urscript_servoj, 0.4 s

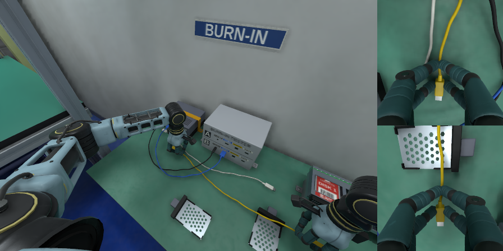R joints 108 73 -124 134 89 -77 71, 318 -249 70, -12 3 -99, 97 -23 -12, 0, tips 19 -2 130, 19 6 132, -19 12 131, -19 -12 131. L joints 59 47 -70 93 70 -87 31, 492 223 16, 0 -2 -100, -98 21 0, 0, tips 19 4 133, 19 -8 133, -19 -14 130, -19 12 131. Torso joints 720. Base. Camera 128 30 574, 67 26 -69, 37 -93 0
servoj([1.8835, 1.2813, -2.1581, 2.3315, 1.5502, -1.3405, 1.2462]) # right
rq_move(255) # right
set_thumb([0.019, -0.002, 0.130]) # right
set_index([0.019, 0.006, 0.132]) # right
set_middle([-0.019, 0.012, 0.131]) # right
set_ring([-0.019, -0.012, 0.131]) # right
servoj([1.0341, 0.8154, -1.2296, 1.6312, 1.2205, -1.5170, 0.5472]) # left
rq_move(255) # left
set_thumb([0.019, 0.004, 0.133]) # left
set_index([0.019, -0.008, 0.133]) # left
set_middle([-0.019, -0.014, 0.130]) # left
set_ring([-0.019, 0.012, 0.131]) # left
set_torso([0.720])
set_base([0.000, 0.000, 0.0000])

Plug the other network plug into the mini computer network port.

servoj([1.8827, 1.2729, -2.1562, 2.3298, 1.5529, -1.3388, 1.2473]) # right
set_thumb([0.019, 0.033, 0.100]) # right
set_index([0.019, -0.042, 0.078]) # right
set_middle([-0.019, -0.036, 0.084]) # right
set_ring([-0.019, 0.036, 0.083]) # right
servoj([1.0338, 0.8123, -1.2338, 1.6262, 1.2197, -1.5193, 0.5374]) # left
rq_move(254) # left
set_thumb([0.019, -0.035, 0.098]) # left
set_index([0.019, 0.042, 0.078]) # left
set_middle([-0.019, 0.034, 0.085]) # left
set_ring([-0.019, -0.036, 0.084]) # left
